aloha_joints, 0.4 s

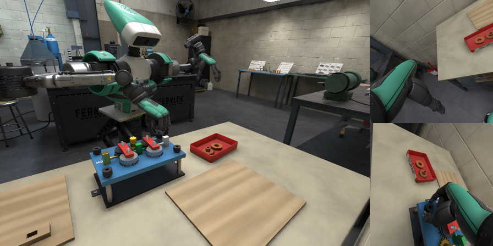R joints 109 90 -98 133 81 -57 18, 424 -249 105, 0 -1 -100, 88 47 0, 18, tips 15 24 124, 15 70 126, 6 44 75, -10 40 66, -21 39 60. L joints 92 78 -46 139 85 -97 57, 379 228 252, 1 0 -100, -100 0 -1, 96, tips 15 12 123, 21 -106 124, 4 -106 125, -13 -107 122, -28 -104 102. Torso joints 227. Base. Camera 822 -707 383, -49 79 -36, 84 54 3
[1.597, 1.354, -0.795, 2.423, 1.484, -1.695, 1.001, 1.00, 0.015, 0.012, 0.123, 0.021, -0.106, 0.124, 0.004, -0.106, 0.125, -0.013, -0.107, 0.122, -0.028, -0.104, 0.102, 1.907, 1.574, -1.705, 2.328, 1.417, -0.995, 0.315, 0.18, 0.015, 0.024, 0.124, 0.015, 0.070, 0.126, 0.006, 0.044, 0.075, -0.010, 0.040, 0.066, -0.021, 0.039, 0.060, 0.227, 0.000, 0.000, 0.000]

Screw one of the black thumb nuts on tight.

[1.597, 1.354, -0.795, 2.423, 1.484, -1.694, 1.001, 1.00, 0.015, 0.012, 0.123, 0.021, -0.106, 0.124, 0.004, -0.106, 0.125, -0.013, -0.107, 0.122, -0.028, -0.104, 0.102, 1.902, 1.575, -1.708, 2.329, 1.410, -0.989, 0.316, 0.12, 0.015, 0.028, 0.124, 0.015, 0.064, 0.125, 0.006, 0.044, 0.075, -0.010, 0.040, 0.066, -0.021, 0.039, 0.060, 0.227, 0.000, 0.000, 0.000]
